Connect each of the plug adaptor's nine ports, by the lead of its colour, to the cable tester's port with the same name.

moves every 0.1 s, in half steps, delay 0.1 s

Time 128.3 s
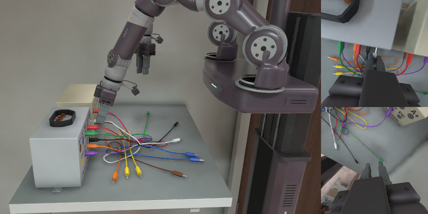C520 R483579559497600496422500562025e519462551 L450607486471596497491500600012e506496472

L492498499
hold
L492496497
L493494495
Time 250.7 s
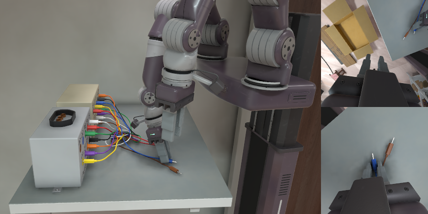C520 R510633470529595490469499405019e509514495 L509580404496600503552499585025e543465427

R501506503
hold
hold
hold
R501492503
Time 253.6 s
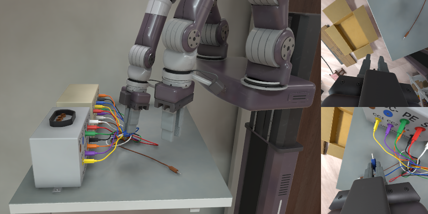C520 R477601457483598490449500586012e512487494 L509580404496600503552499585025e543465427

R456500487497566508500
R444504483496556511500
R436510483495542515500
R440514484497524514500
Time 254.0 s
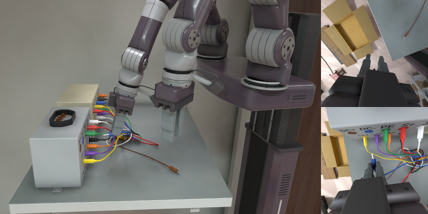C520 R466602453473596497487499599012e510494491 L509580404496600503552499585025e543465427

R451516488498508512500
R467514493
R480512497
hold
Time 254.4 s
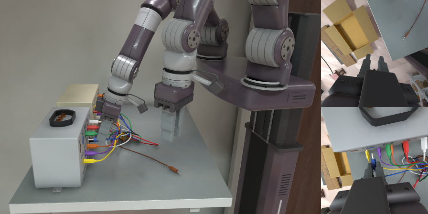C520 R457606451468595498491499600012e507501489 L509580404496600503552499585025e543465427

R499502502499500502500
hold
hold
hold
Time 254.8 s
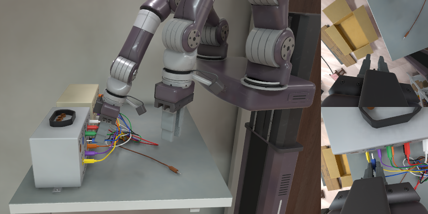C520 R457606451468595497491499600012e507501489 L509580404496600503552499585025e543465427

R497496501498500499500
R494496498
R492496499
R489498501
R491498501
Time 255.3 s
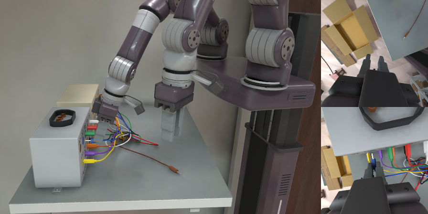C520 R455606450468595497490500600012e505502489 L509580404496600503552499585025e543465427

R493498502
R493498502
R489498501
R488498498
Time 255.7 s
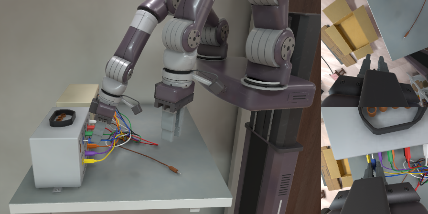C520 R454606450468595497491500600012e504503489 L509580404496600503552499585025e543465427

R490500499
hold
hold
hold
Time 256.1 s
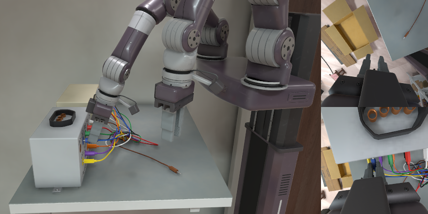C520 R452606450468595497491500600012e504504489 L509580404496600503552499585025e543465427

R494498500
R489496501
R485496499499500502500
R481496500499500504500
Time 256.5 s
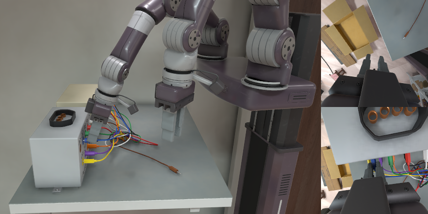C520 R451606450468595498491499600012e503504489 L509580404496600503552499585025e543465427

R479494499
R479494499
R473494499498500506500
R469492498497500508500
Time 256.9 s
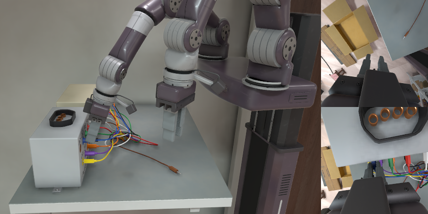C520 R450606450469595497491500600012e502506490 L510579404496600503552499585025e543465427

R467492497
hold
hold
R463494496499500510500
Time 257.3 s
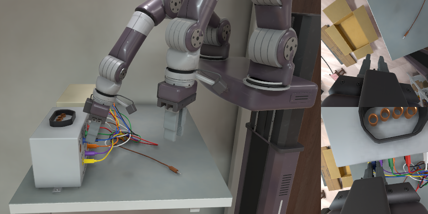C520 R450606450469595497491500600012e502506490 L510579404496600503552499585025e543465428

R458494494498500512500
hold
hold
R458494494
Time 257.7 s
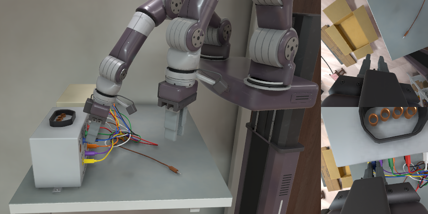C520 R450606450468595498491499600012e502506490 L511579404496600503552500585025e543465427

hold
R461494495
R480496497498500506500
R497496501500500500510 L490502503
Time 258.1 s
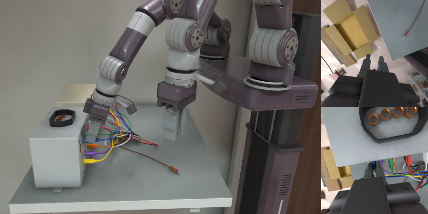C520 R450606450468595498491499600012e502506490 L510579404496600503552499585025e543465427

R501498503500500500508 L494504511
L500506519500498500500
R508496503 L501508523499486502500
R509492503 L495512528501472503500
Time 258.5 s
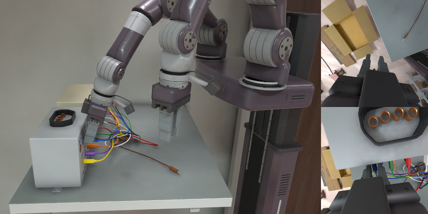C520 R450606450469595498491499600020e503505490 L508581407496600503549499587025e542465429

R507484504 L482514528503456505500
R504476506 L473516525503444505500
R509460511 L467516523502436507500
R516448522 L465516522500434506500
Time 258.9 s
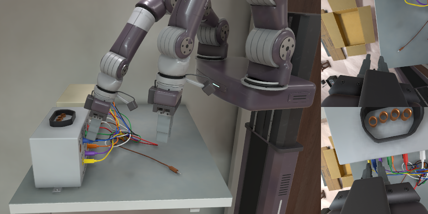C520 R451601451469595498491499600020e504500491 L503585412492600502511499599025e538467430

R520434541 L468516525500432506500
R524430559 L470516528499430508500
R527432577501498498500 L471514530497430508500
R527438589501494496505 L474514533497430508500
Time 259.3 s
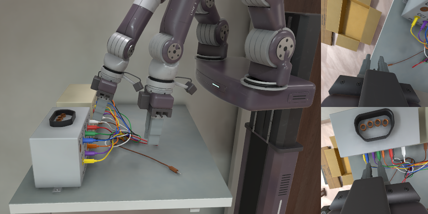C520 R456587462468595497490500599020e509484500 L496589417488599495461500592025e532470434

R524446597501490496500 L479516537497430508500
R523454601502484494500 L484518541496430505500
R524462603503478492500 L493518546496430505500
R524466605503476492500 L503518547494428504500
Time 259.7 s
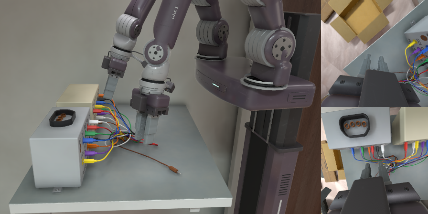C520 R460578483472596494478500598025e514470515 L492594426489598486421500561025e529474442

R523472607503472491500 L513520549494428504500
R522476609504470489500 L521520549494430504500
R522480609506468489500 L530522548495430503500
R522482609505466491500 L538524544496430501500
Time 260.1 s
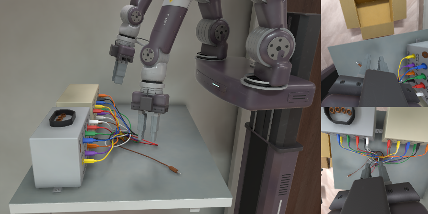C520 R465572506480598490457500591025e517463529 L496598436497597477401500513025e530480451

R520488608506462489500 L545528543496430501500
R520492610508462490500 L549530542496430501517
R521498613510460491500 L551534543494430498500
R522502611510460491500 L549540544494432498500
